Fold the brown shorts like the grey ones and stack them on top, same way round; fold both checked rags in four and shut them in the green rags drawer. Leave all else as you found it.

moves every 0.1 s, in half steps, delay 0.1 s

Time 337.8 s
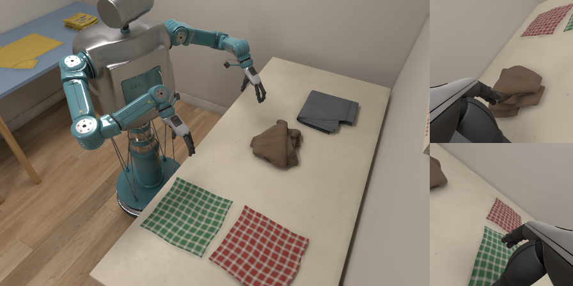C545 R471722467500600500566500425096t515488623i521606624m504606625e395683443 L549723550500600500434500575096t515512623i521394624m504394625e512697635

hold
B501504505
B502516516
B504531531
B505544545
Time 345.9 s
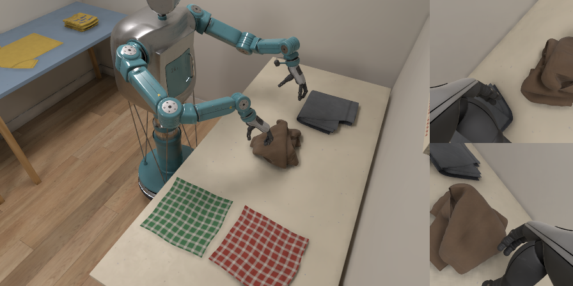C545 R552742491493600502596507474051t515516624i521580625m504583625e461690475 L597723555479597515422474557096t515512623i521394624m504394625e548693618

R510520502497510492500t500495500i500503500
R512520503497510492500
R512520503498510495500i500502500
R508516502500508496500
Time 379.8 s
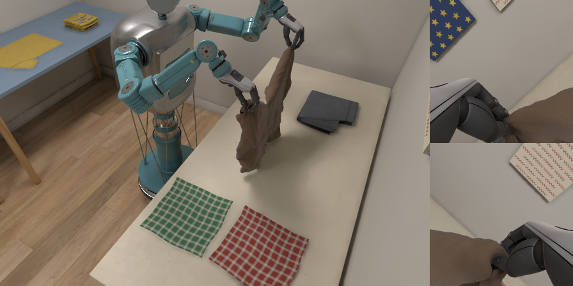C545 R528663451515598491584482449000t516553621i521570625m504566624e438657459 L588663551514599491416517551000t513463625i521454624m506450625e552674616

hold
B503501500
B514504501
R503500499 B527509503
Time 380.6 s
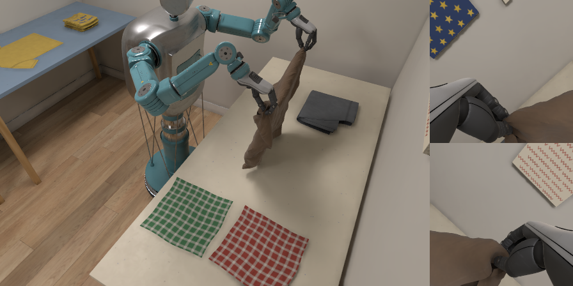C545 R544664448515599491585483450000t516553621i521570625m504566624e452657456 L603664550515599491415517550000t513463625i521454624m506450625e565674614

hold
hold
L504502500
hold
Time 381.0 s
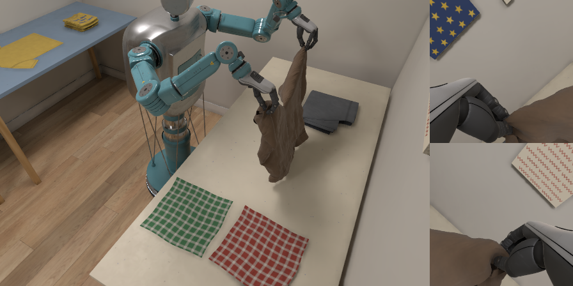C545 R544663448515598491585482450000t516553621i521570625m504566624e453657455 L603663550515598491415517550000t513463625i521454624m506450625e566674614

hold
hold
hold
hold
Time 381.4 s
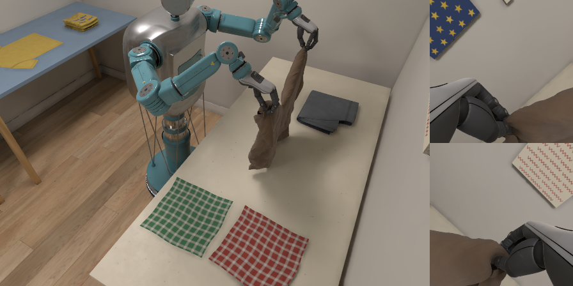C545 R544663448515598491585482450000t516553621i521570625m504566624e453657455 L603663550515598491415517550000t513463625i521454624m506450625e566674614

L500500500
hold
hold
hold
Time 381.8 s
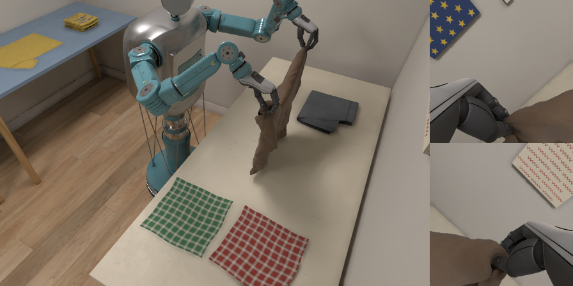C545 R544663448515598491585482450000t516553621i521570625m504566624e453657455 L603663550515598491415517550000t513463625i521454624m506450625e566674614

hold
hold
hold
hold
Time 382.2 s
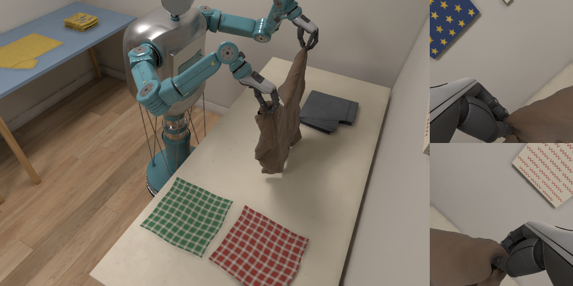C545 R544663448515598491585482450000t516553621i521570625m504566624e453657455 L603663550515598491415517550000t513463625i521454624m506450625e566674614

hold
hold
hold
R506498496499500497500 L506498496499500497500
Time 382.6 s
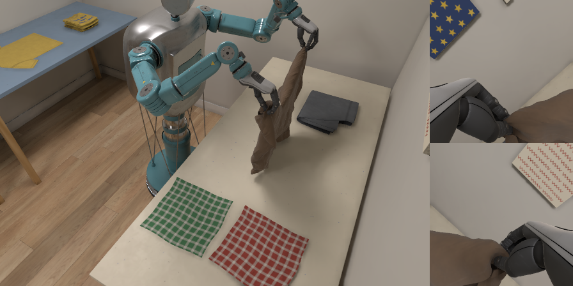C545 R544663448515598491585482450000t516553621i521570625m504566624e453657455 L603663550515598491415517550000t513463625i521454624m506450625e566674614

R516498490498500495500 L515498491498500495500
R525498483495500491500 L525498485494500493500
R530498479493500490500 L532498479493500490500
R532496478493502490500 L537498477494500489500
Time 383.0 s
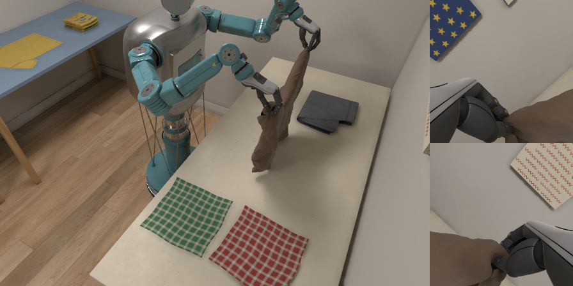C545 R548663446519597489584478451000t516553621i521570625m504566624e455658456 L607663547519598489416522549000t513463625i521454624m506450625e566674613

R534496478494502489500 L535496477494500489500
R534496478492500488500 L534496478492500488500
R533496476492500488500 L536496479492502490500
R532496478492500488500 L536498479492500490500
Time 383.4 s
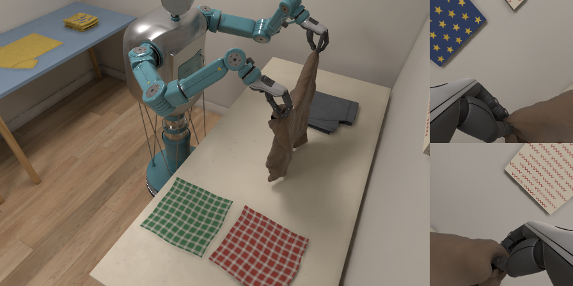C545 R555662441527595484582469452000t516553621i521570625m504566624e459659457 L615662542527595484418531548000t513463625i521454624m506450625e566674612

R534496478492500488500 L535496477492500488500
R532496478494500489500 L535498477494500489500
R532496478494500489500 L534496478494500489500
R534496478492500488500t502520489m500492497 L536496479492500488500
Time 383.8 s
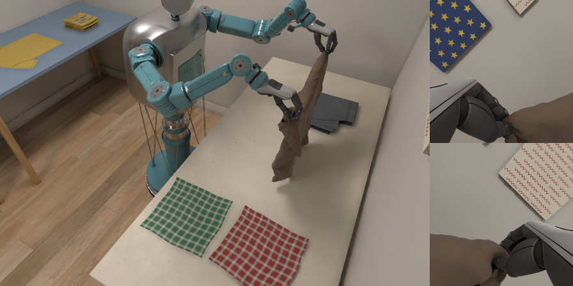C545 R562662436533592480580461453000t516553621i521570625m504566624e461660458 L622662538533592481420538547000t513463625i521454624m506450625e565674610

R535496477492502488500 L536496479492502488500
R532498478493502490500 L534498478492502488500
R532498478493500490500t502520489 L535496477492500488500
R533496476492500488500 L535496477494500489500
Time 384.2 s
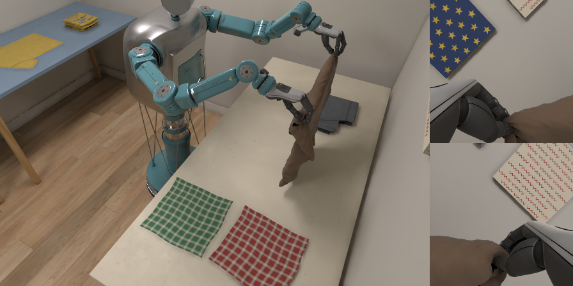C545 R571661431541588475576452455000t516553621i521570625m504566624e467661461 L631661532541588475425548545000t512463625i521454624m506450625e564673607

R535496477492500488500 L534496478494500489500
R534498478492500488500t502520489e521496512 L534498478492500490500
R534496478492500488500 L536498479492500490500
R532496478494502489500 L534498478492500488500
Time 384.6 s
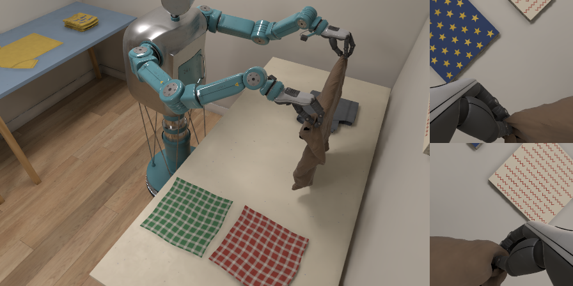C545 R578660426548583471571444458000t516553621i521570625m504566624e472661464 L639660527548583471429556542000t512463625i521454624m506450625e563671603

R532498478494502489500t502520489 L534498478494500489500
R534496478492500488500i499484495 L537496477494500489500
R532496478492500488500 L534496478494500489500
R526498481495500491500 L528496482493500490500
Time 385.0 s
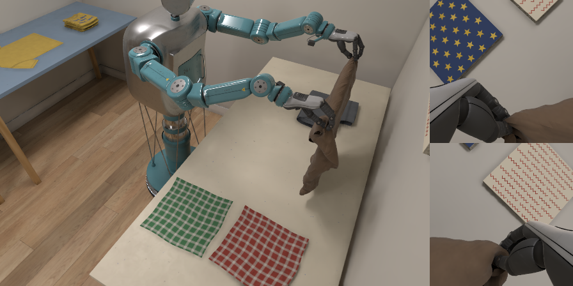C545 R586660421554577467566437461000t516554621i521570625m504566624e479660469 L647660522554578468434563540000t512463625i521454624m506450625e561666597

R519498487496500494500 L520498490494500493500
R510496493 L510498493
hold
R500498500
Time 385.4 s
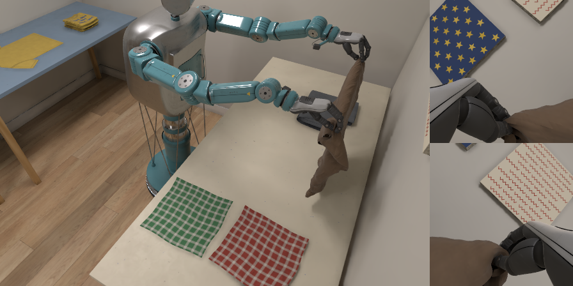C545 R589659418557575466564433462000t516554621i521570625m504566624e483659472 L651659520557574466436567538000t512463625i521454624m506450625e559664595

hold
hold
hold
hold
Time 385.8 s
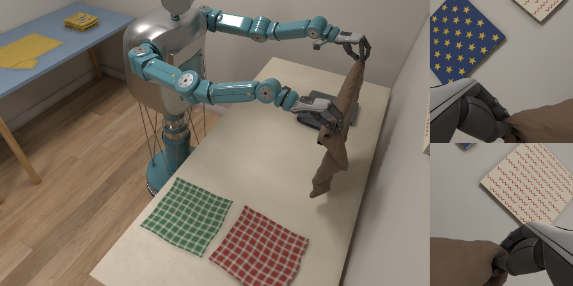C545 R590659418557575466564433462000t516554621i521570625m504566624e483659472 L651659520557574466436567538000t512463625i521454624m506450625e559664595

L499500502
R499498502 L498500504
hold
hold
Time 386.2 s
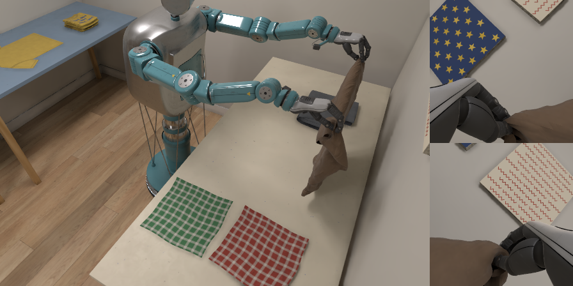C545 R590659418557575466564433462000t516554621i521570625m504566624e483659472 L650659520557574466436567538000t512463625i521454624m506450625e560664595

hold
hold
hold
hold
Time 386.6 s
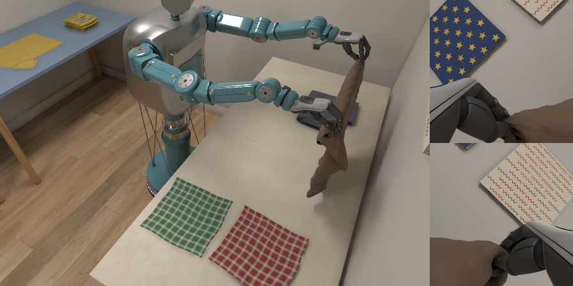C545 R589659418557575466564433462000t516554621i521570625m504566624e482659472 L650659520557574466436567538000t512463625i521454624m506450625e560664595

R495508502 L497508503
R491520505 L493520506
R486532507 L487532509
R482538511 L482538511
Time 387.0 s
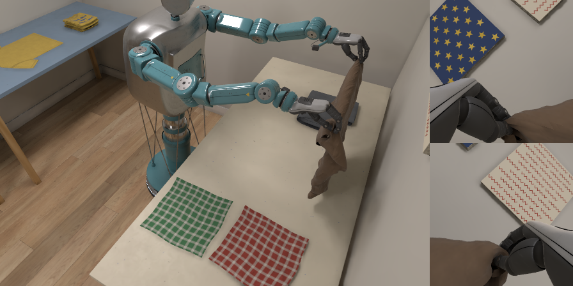C545 R589661419557575466564433462000t516554621i521570625m504566624e481661470 L650662521557574466436567538000t512463625i521454624m506450625e560667597

R475540515 L477540516502500501500
R475536517502500501500 L474538519
R471534520503500503500 L472534522503500503500e507542538
R469532523502500505500 L470534521502500505500
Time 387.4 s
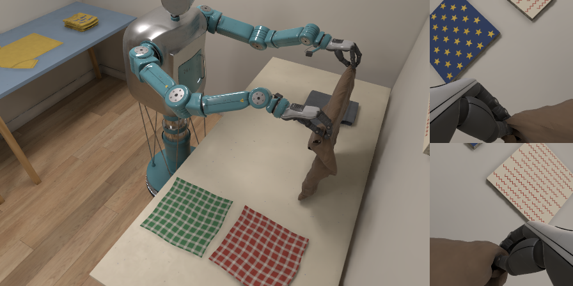C545 R583670422557575466564434462000t516554621i521570625m504566624e471671463 L644671524557575466436566539000t512463625i521454624m506450625e562681605

R469532523504500506500e460520482 L469532523502502505500
R468530522e465516481 L469530523502502505500
R468532522505500504500e463518485 L469530523504500506500
R469530525505500504500e466518487 L468530522
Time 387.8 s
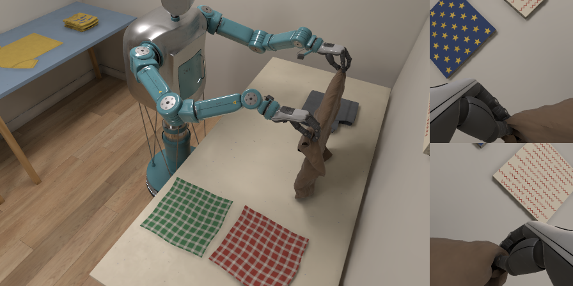C545 R577677427554578467567437460000t516554621i521570625m504566624e463675460 L638678529554578467434563540000t512463625i521454624m506450625e562689612

R469532525502500505500e467516489 L469530525503500503500
R469532523502500505500 L470532526504500506500
R468530522503500503500 L469530523504500506500
R468532522505500504500 L469532523504500506500
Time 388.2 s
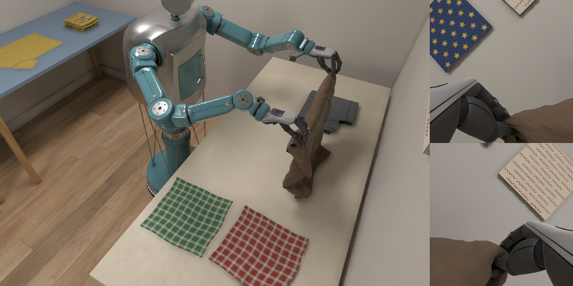C545 R570684432551580469569440459000t516554621i521570625m504566624e456679458 L631684534551580469431560541000t512463625i521454624m506450625e561695618

R469530523504500506500 L469532523502500505500
R469530523504500506500 L469532523502500505500
R469532525502500505500 L469532525505500504500
R471530524503500503500 L469530525505500504500
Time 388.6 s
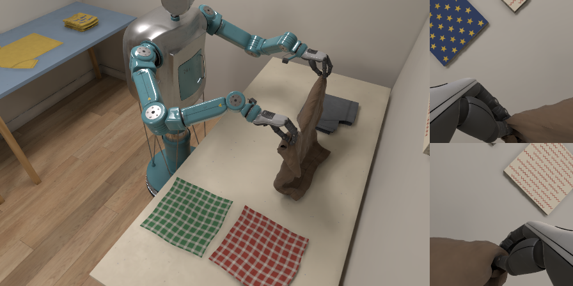C545 R564690437548582470571443458000t516554621i521570625m504566624e452681457 L625691539549582470429557542000t512463625i521454624m506449625e559700623

R469532523505500504500 L471530524502500505500
R470532526504500506500 L471532524502500505500
R469530525504500506500 L470532526504500506500
R470530526 L470530526504500506500
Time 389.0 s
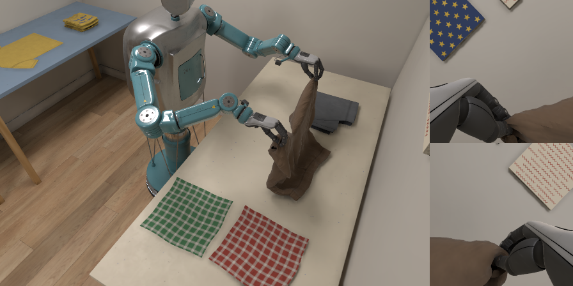C545 R557697442546585472572447456000t516554621i520570625m504566624e446684456 L618697544546584472428554544000t512463625i521454624m506449625e557705629

R469530523502500505500 L470530526502500505500
R471532524504500506500e478500496 L469532523502500505500
R471532524504500506500 L471532524505500504500e492512532
R470530526502500505500 L471532524505500504500
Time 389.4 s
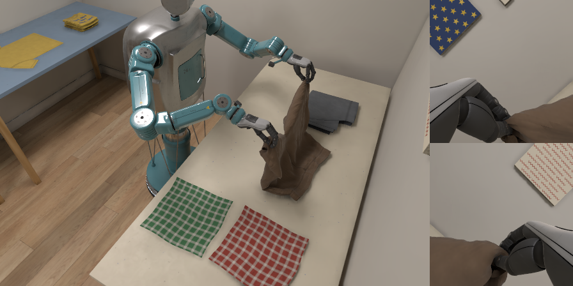C545 R551704447543587474574450455000t516553621i520570625m504566624e441685455 L612704549543587474426550544000t512463625i521454624m506449625e554709635

R469530525503500503500 L470530526504500506500
R469532525505500504500 L469530525504500506500
R469532523504500506500 L469530525502500505500
R471532524504500506500 L471532524502500505500
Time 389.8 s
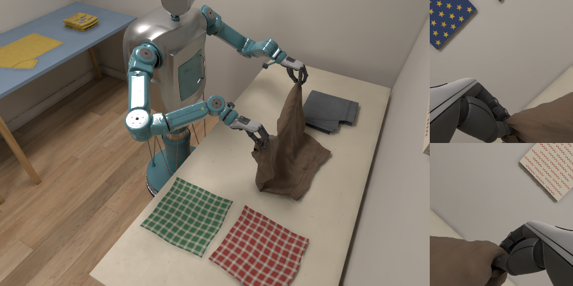C545 R544711453540589476576453454000t516553621i520570625m504566624e436687455 L605711555540589476424546546000t512463625i521454624m506449625e552711642

R471532524504500506500 L472532527504500506500
R471532524504500506500 L470532526504500506500
R470532526504500506500t502521488 L469532523504500506500
R470532526504500506500 L471532524506500507500
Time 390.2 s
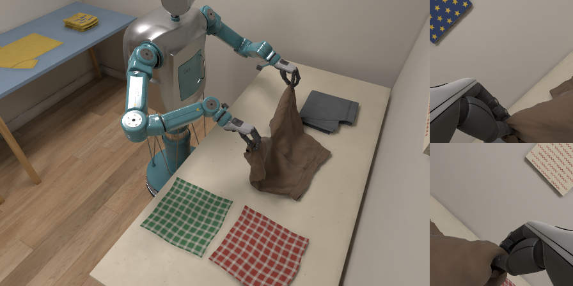C545 R537719459535591478578459453000t516553621i520570625m504566624e431689456 L598719561536591478422542547000t512463625i521454624m506449625e547715650

R469532523504500506500 L471532524506500507500
R469532523506500507500 L471532524506500507500
R471532524505500509500 L471532524506500507500
R471532524505500509500 L471532524505500509500
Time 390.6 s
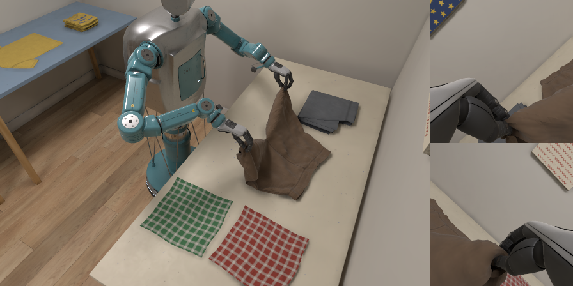C545 R530726464531593481580464452000t516553621i520570625m504566624e427690456 L591726566531593482420536548000t512463624i521454624m506449625e543716655

R471532524506500507500 L471532524503500508500
R471532524506500507500e488498501 L471532524504500506500e487496529
R471532524503500508500 L470532526506500507500
R471532524503500508500 L472532527505500509500
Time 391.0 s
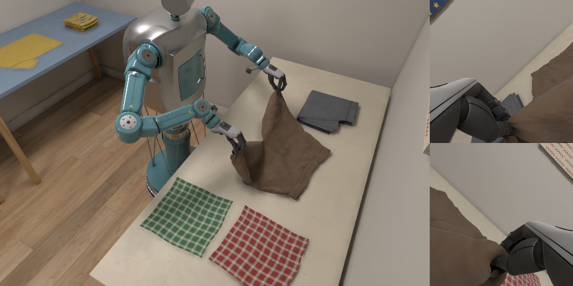C545 R524733469526595484582470451000t516553621i520570625m504566624e425690457 L585733571527595484419531549000t512463624i521454624m506449625e540716661

R471532524506500507500 L471534524505500509500
R471532524506500507500 L471532524506500507500
R471532524505500509500 L471532524506500507500
R471532524503500508500 L471532524505500509500
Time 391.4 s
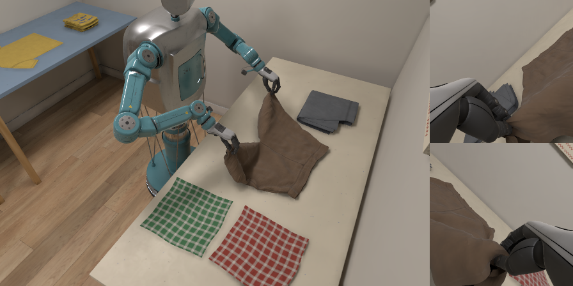C545 R517740474521597488583476450000t516553621i520570625m504566624e422692458 L579740577521597488417524550000t512463624i521454624m506449625e536716666

R471532524504498506500 L471532524505500509500
R470532521506500507500 L471532524506500507500
R469534523505500509500 L469532523506500507500
R471534524505500509500 L469532523505500509500
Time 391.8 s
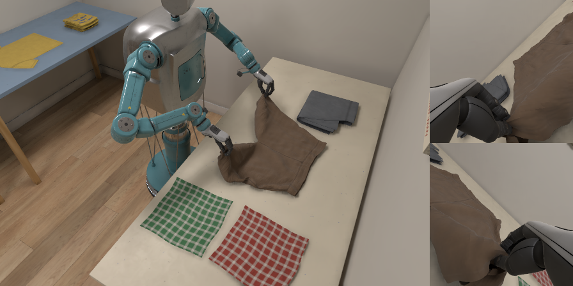C545 R512746479516598490584481449000t516553621i520570625m504566624e420693458 L573746581516598491416519551000t512463624i521454624m506449625e533716670

R471532524507500510500 L469532523505500509500
R470532521507500510500 L470532521507500510500
R470532521507500510500 L470534521506500511500
R470534521507500510500 L470534521506500511500
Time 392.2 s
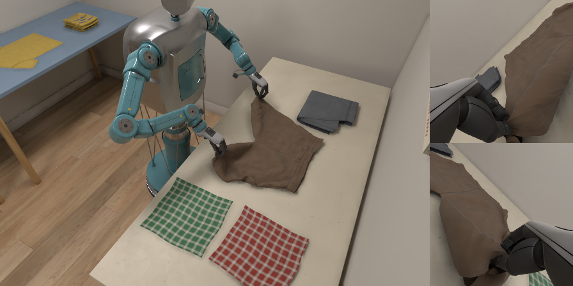C545 R505753484509599494585489449000t516553621i520570624m504566624e418695459 L566753586510599494415511551000t512463624i521454624m506449625e530715674

R470532521507500510500 L469532523507500510500
R470532521505500509500 L470532521507500510500
R475526517505500509500 L476526518506500507500
R483518512504500506500e500500500 L483520512504500506500
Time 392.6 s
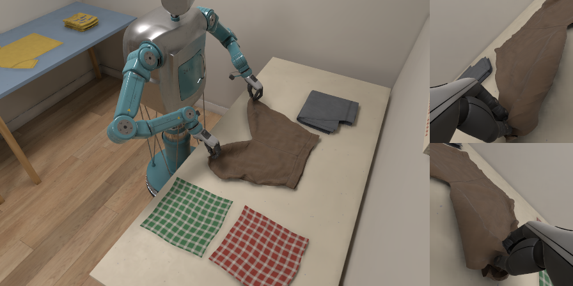C545 R498761489502600499586498449000t516553621i520570624m504566624e416697461 L559761591502600499414502552000t512463624i521454624m506449625e526714678

R491508505e503496499 L490510507
R497502501
hold
hold
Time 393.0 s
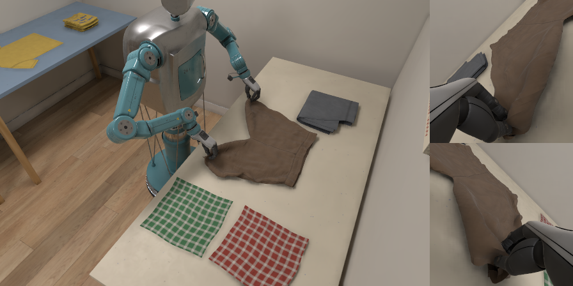C545 R496763490500600500586500448000t516553621i520570624m504566624e417697461 L557763592500600500414500552000t512463624i521454624m506449625e526714678

hold
hold
hold
L502502501
hold
L500500500
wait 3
R500502500t502520489i500485496
Rt501507496i500490498m500497499 Lt505480492i499506497m498501498
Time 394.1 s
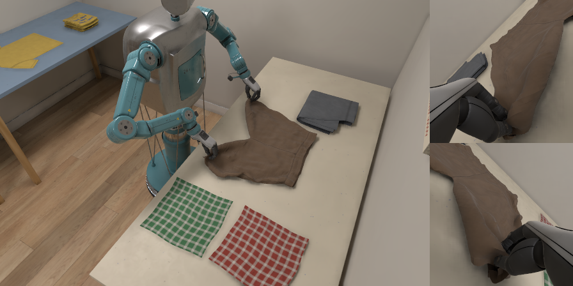C545 R496763490500600500586500448000t516553621i520570624m504566624e417697461 L558763592500600500414500552000t512463624i521454624m506449625e526714678

Rt499481503i500502500m500507501 Lt503505499i501483503m498484501
Rt499464503i500509501m500514501 Lt503523501i500472502m498473501
Rt500465503i500512501m500515501 Lt503528501i500469500
Rt499473500m500509500 Lt501521501m500484500
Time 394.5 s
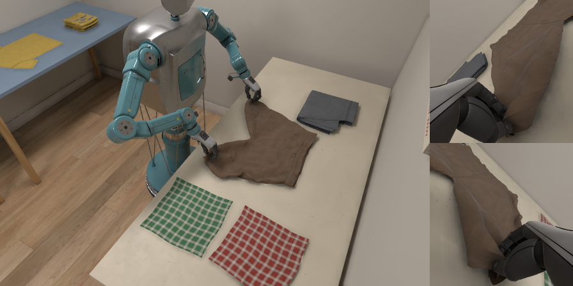C545 R496763490500600500586500448029t516531625i521574625m504575625e417697461 L558763592500600500414500552026t515473625i521435627m504430626e526714678

Rt499488499i500504500m500503500 Lt500508499
Li500497500
Rt500499500
hold
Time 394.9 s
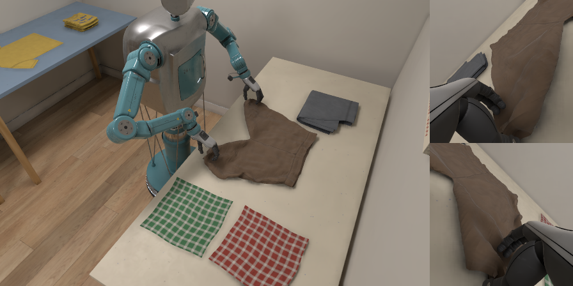C545 R496763490500600500586500448053t515513624i521581625m504580625e417697461 L558763592500600500414500552052t515487624i521419626m504420626e526714678

Ri500499500
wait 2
R500484500 L500484500
R500466500 L500466500
R500446500 L503448499e522484501
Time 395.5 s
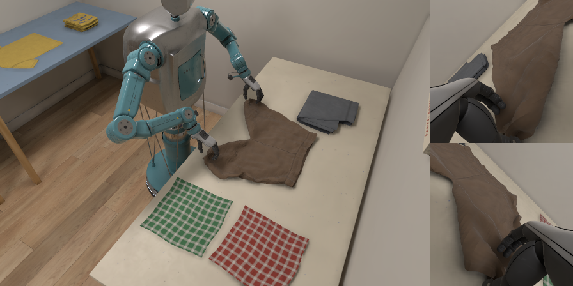C545 R496760490500600500586500448052t515513624i521580625m504580625e417696461 L558761592500600500414500552052t515487624i521419626m504420626e526714678

R503434499 L503436497e528482497
R509430495 L507428494e531486490
R515432491 L513430491e533492480
R522434486501500503500 L521434483502500501500e538498469
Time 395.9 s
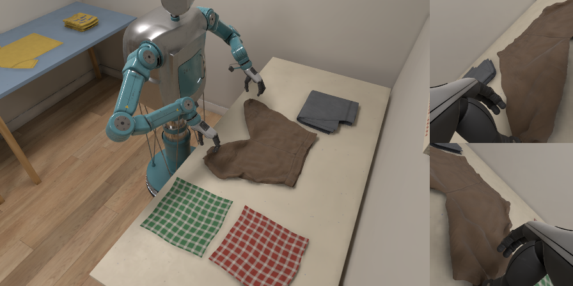C545 R498745489500600500586500448052t515513624i521580625m504580625e418690458 L559745591500600500414500552052t515487624i521419626m504420626e533710676

R531436481 L528436478501500503500
R536438479503500503500 L534438474501500503500
R539440478 L537440473503500503500
R540440476501500503500 L537440473
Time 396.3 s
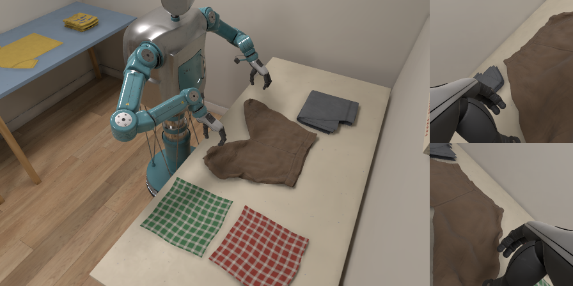C545 R504733486498600501586502448052t515513624i521580625m504580625e422687456 L565734587498600501414498552052t515487624i521419626m504420626e540710670

R540440476501500503500 L537440473501500503500
R540440476501500503500 L537440473501500503500
R540442476501500503500 L537442473
R538440476e540478494 L536442470501500503500e544460457
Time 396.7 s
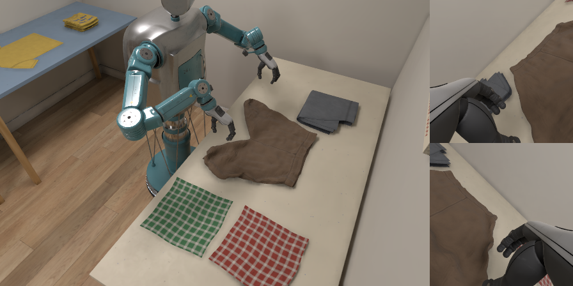C545 R513719480496600502586505449052t515513624i521580625m504580625e432684454 L574719581496600502414496552052t515487624i521419626m504420626e551707655

R540440476502500501500e539476496 L536440470501500503500e548440467
R540440476501500503500 L537440473502500501500e546432473
R540442476501500503500 L536440475501500503500e540432475
R539440478501500503500 L537440473501500503500e536432475
